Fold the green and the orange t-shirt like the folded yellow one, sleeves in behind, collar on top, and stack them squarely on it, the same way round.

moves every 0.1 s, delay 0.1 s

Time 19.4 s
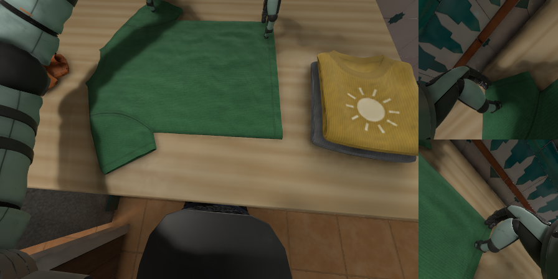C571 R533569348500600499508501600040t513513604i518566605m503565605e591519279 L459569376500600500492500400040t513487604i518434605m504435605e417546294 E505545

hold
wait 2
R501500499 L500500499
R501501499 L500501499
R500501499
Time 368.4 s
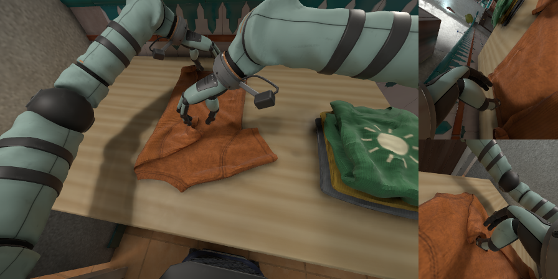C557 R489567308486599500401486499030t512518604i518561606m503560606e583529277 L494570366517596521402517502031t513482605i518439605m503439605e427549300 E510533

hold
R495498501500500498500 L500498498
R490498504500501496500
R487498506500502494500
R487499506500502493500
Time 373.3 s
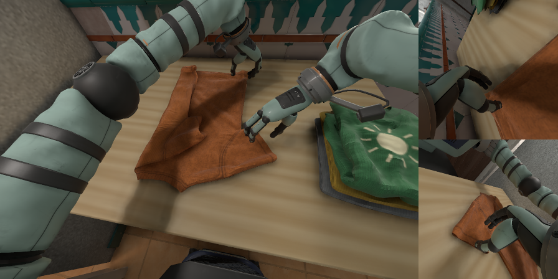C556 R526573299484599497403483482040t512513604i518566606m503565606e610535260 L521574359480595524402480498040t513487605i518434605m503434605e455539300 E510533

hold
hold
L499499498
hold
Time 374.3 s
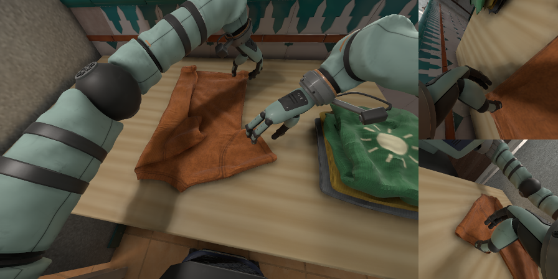C556 R526574299483598497403483481040t512513604i518566606m503565606e611536259 L521574359480595524402479499040t513487605i518434605m503434605e456539300 E510533

R498505499500499497500 L499503499498500499500
R497506500501499496500 L499504498498500498500
R496507500501499495500 L498505499498501498500
R496508499501499494500 L498506499498501498500
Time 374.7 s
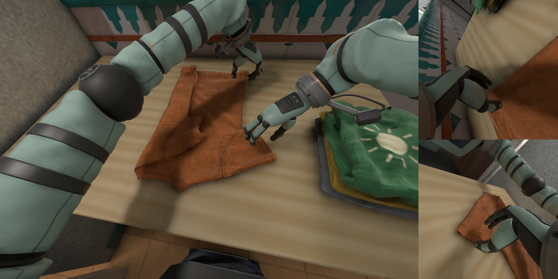C556 R526576299487599497403486480040t512513604i518566606m503565606e609536261 L521576359481596522402480499040t513487605i518434605m503434605e456540300 E510533

R497508499501498495500 L499506498498501498500
R497507499502498496500 L499505498498501498500
R498505499501499496500 L499503499498500498500
R498502499e495497504 L499501498
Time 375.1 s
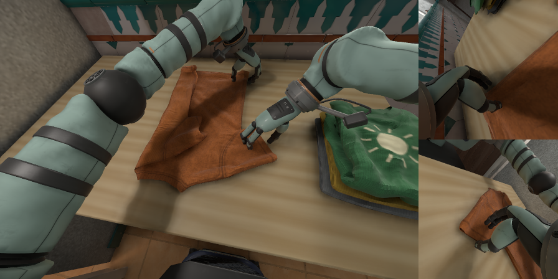C556 R525580299494600499403494477040t512513604i518566606m503565606e607536263 L521579359484597519401483501040t513487605i518434605m503434605e457542300 E510533

hold
hold
hold
hold
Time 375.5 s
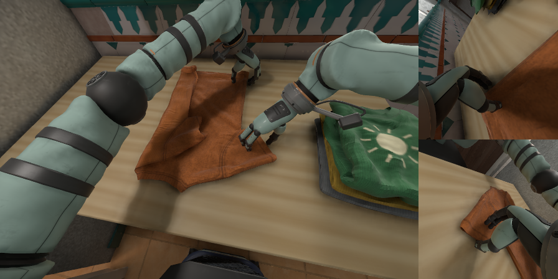C556 R525581299496600499403496477040t512513604i518566606m503565606e606535264 L521580359485597518401484501040t513487605i518434605m503434605e457543300 E510533

hold
hold
L498498498
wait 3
Rt501505500i500494499m500494499 L498498498t500494500i500505500m500505500
L498499498
R499499499m500495500 Lt500494500m500505500
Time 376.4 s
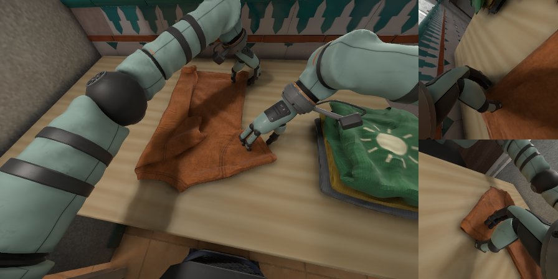C556 R525581299496600499403496477038t512514604i518565606m503564605e606535264 L521580359485597518401484501038t513486605i518435605m503435605e457543300 E510533

Rt500504500i500496500m500495500 Lt500495500i500504500m500505500
Rt500504500i500496500m500496500 Lt500496500i500504500m500505500
Rt500504500m500495500 Lt500496500i500504500m500506500
Rt500504500i500496500m500495500 Lt500496500i500504500m500506500
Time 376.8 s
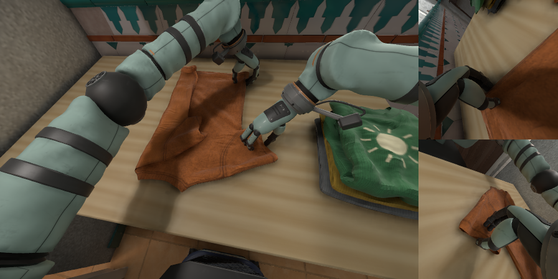C556 R525581299496600499403496477026t513519604i518559605m503558605e606535264 L521580359485597518401484501025t513479605i518441605m503442606e457543300 E510533

Rt500504500m500495500 Lt500496500i500504500m500506500
Rt500504500i500496500m500495500 Lt499496500i500504500m500506500
Rt500504500i500496500m500495500 Lt499495500i500505500m500506500
Rt500504500i500496500m500495500 Lt500495500i500505500m500506500
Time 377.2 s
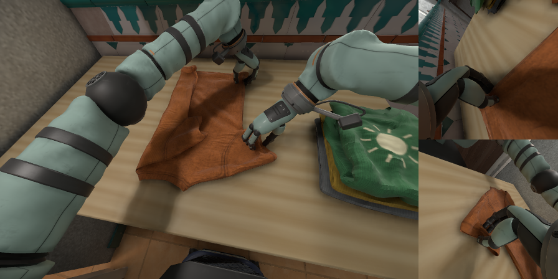C556 R525581299496600499403496477019t513523604i518555605m503553605e606535264 L521580359485597518401484501016t513476605i518445605m503448606e457543300 E510533

Rt500504500i500496500m500495500 Lt500495500i500505500m500506500
Rt500505500i500496500m500495500 Lt500495500i500505500m500506500
Rt500505500i500496500m500495500 Lt500495500i500505500m500506499
Rt500505500i500496500m500494500 Lt500495500i500505500m500506499
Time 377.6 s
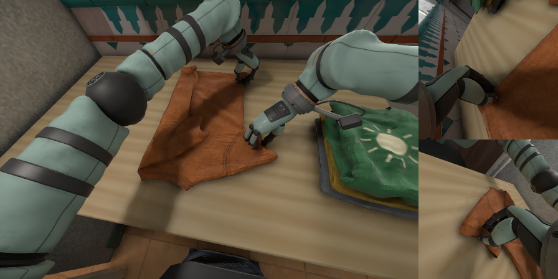C556 R525581299496600499403496477008t513528605i518550605m503547606e606535264 L521580359485597518401484501003t513470605i518451605m503456606e457543300 E510533

Rt500505500i500496500m500494500 Lt500494500i500506500
Rt500505500i500496501m500494500 Lt500493499i500506499m500504499
Rt500506499i500495500m500495499 Lt500493499i500507498
Rt500508499i500493499m500498499 Lt501489497m501504498
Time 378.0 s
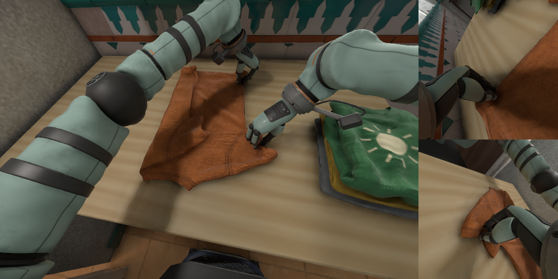C556 R524581299496600499403496477001t513531605i518546606m503542606e606535264 L521580359485597518401484501000t512468606i518455606m503459606e457543300 E510533

Rt500505499i499496499m501497499 Lt502477490i498514494m501508495
Rt501517494i498489496m501492496 Lt504466483i497521490m501512493
Rt503529486i497481491m501488493 Lt505463480i498523488m501514492
Rt504537480i497476487m502485491
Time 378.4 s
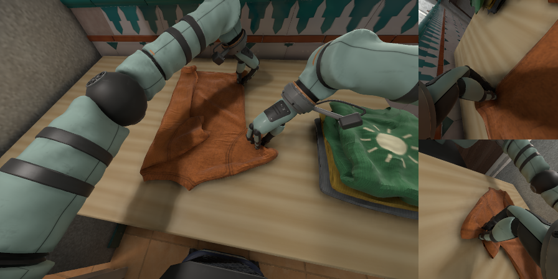C556 R524581299496600499403496477000t513531606i518544606m503541607e606535264 L521580359485597518401484501000t512467606i516456606m503459606e457543300 E510533

hold
Rm501486492
R499500499 L498498498
R498500499i497479488 L498499498
hold
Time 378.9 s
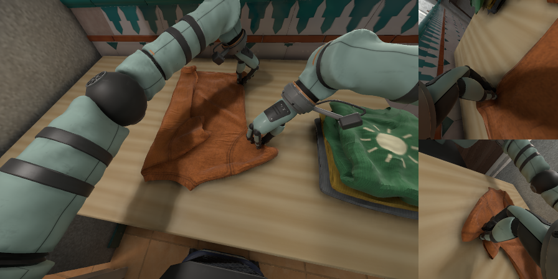C556 R524581299496600499403496477000t512531606i518541605m503541606e606535264 L521580359485597518401484501000t513467606i518457606m504459607e457543300 E510533

R498500499 L498499499
L498499499
R498500499
L498499498
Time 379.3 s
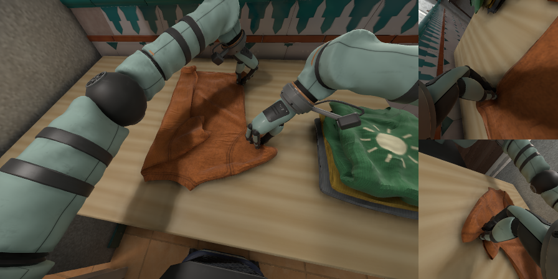C556 R524581299496600499403496477000t512531606i518541605m503541606e606535264 L521580359485597518401484501000t513467606i518457606m504459607e457543300 E510533

R498500499 L498499498
hold
R498500499 L498499499
L498500499
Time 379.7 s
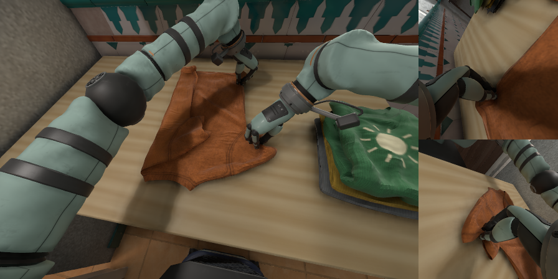C556 R523581299496600499403496477000t512531606i518541605m503541606e605535264 L521580359485597518401484501000t513467606i518457606m504459607e457543300 E510533

hold
hold
hold
R499500499
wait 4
R497493499500502499500 L498497498501501499500
